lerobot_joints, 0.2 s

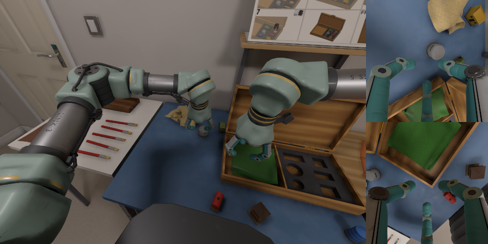R joints 114 27 -101 119 -110 97 61, 436 -82 171, 17 0 -98, -98 1 -17, 46, tips 0 -31 146, 27 15 147, -27 15 147. L joints 99 24 -96 98 -133 96 57, 581 76 117, 37 -1 -93, 92 16 36, 46, tips 0 31 147, 27 -16 147, -27 -15 147. Torso joints 262. Base. Head 15 40. Camera 108 22 527, 74 20 -65, 26 -97 0
{"right_j1.pos": 114.3, "right_j2.pos": 27.1, "right_j3.pos": -100.6, "right_j4.pos": 118.5, "right_j5.pos": -110.2, "right_j6.pos": 96.7, "right_j7.pos": 60.5, "right_grip.pos": 32, "right_thumb_x.pos": 0.0, "right_thumb_y.pos": -31.0, "right_thumb_z.pos": 146.5, "right_index_x.pos": 26.8, "right_index_y.pos": 15.3, "right_index_z.pos": 146.6, "right_middle_x.pos": -26.7, "right_middle_y.pos": 15.4, "right_middle_z.pos": 146.6, "left_j1.pos": 98.5, "left_j2.pos": 23.7, "left_j3.pos": -96.4, "left_j4.pos": 98.3, "left_j5.pos": -132.8, "left_j6.pos": 95.6, "left_j7.pos": 56.6, "left_grip.pos": 32, "left_thumb_x.pos": 0.0, "left_thumb_y.pos": 30.7, "left_thumb_z.pos": 146.7, "left_index_x.pos": 26.7, "left_index_y.pos": -15.5, "left_index_z.pos": 146.6, "left_middle_x.pos": -26.8, "left_middle_y.pos": -15.4, "left_middle_z.pos": 146.5, "t1.pos": 261.9, "forward.pos": 0.0, "left.pos": 0.0, "turn_left.pos": 0.0, "pan.pos": 14.9, "tilt.pos": 39.9}

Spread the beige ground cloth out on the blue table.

{"right_j1.pos": 114.3, "right_j2.pos": 27.1, "right_j3.pos": -100.6, "right_j4.pos": 118.5, "right_j5.pos": -110.1, "right_j6.pos": 96.7, "right_j7.pos": 60.5, "right_grip.pos": 32, "right_thumb_x.pos": 0.0, "right_thumb_y.pos": -31.1, "right_thumb_z.pos": 146.4, "right_index_x.pos": 26.7, "right_index_y.pos": 15.6, "right_index_z.pos": 146.5, "right_middle_x.pos": -26.8, "right_middle_y.pos": 15.5, "right_middle_z.pos": 146.6, "left_j1.pos": 98.5, "left_j2.pos": 26.7, "left_j3.pos": -97.7, "left_j4.pos": 89.0, "left_j5.pos": -131.8, "left_j6.pos": 93.3, "left_j7.pos": 49.3, "left_grip.pos": 32, "left_thumb_x.pos": 0.0, "left_thumb_y.pos": 30.9, "left_thumb_z.pos": 146.7, "left_index_x.pos": 27.2, "left_index_y.pos": -16.0, "left_index_z.pos": 146.6, "left_middle_x.pos": -26.4, "left_middle_y.pos": -15.8, "left_middle_z.pos": 146.5, "t1.pos": 261.9, "forward.pos": 0.1, "left.pos": -0.1, "turn_left.pos": 0.0, "pan.pos": 14.9, "tilt.pos": 39.9}
